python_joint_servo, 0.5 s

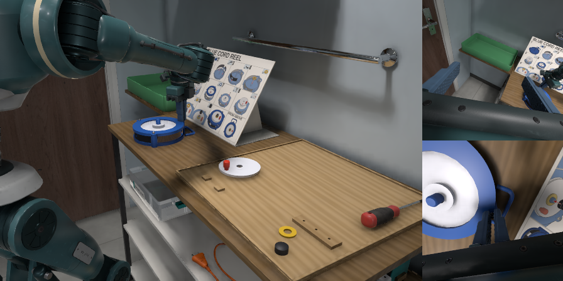R joints 68 30 -76 66 -109 85 -44, 569 -211 59, 2 0 -100, 98 -18 2, 7. L joints 30 81 -2 137 -111 56 36, 451 265 417, 87 -32 -38, -34 -94 -1, 110. Torso joints 383. Base. Camera -541 -697 459, 88 30 -38, 32 -95 0
right.servo_j([1.188, 0.520, -1.320, 1.160, -1.908, 1.475, -0.776])
right.gripper.move(0.007)
left.servo_j([0.522, 1.421, -0.038, 2.392, -1.942, 0.986, 0.626])
left.gripper.move(0.110)
torso.move(0.383)
base.move(0.000, 0.000, 0.000)

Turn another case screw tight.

right.servo_j([1.115, 0.503, -1.191, 1.166, -2.007, 1.525, 0.371])
right.gripper.move(0.000)
left.servo_j([0.515, 1.422, -0.036, 2.393, -1.946, 0.982, 0.628])
torso.move(0.384)
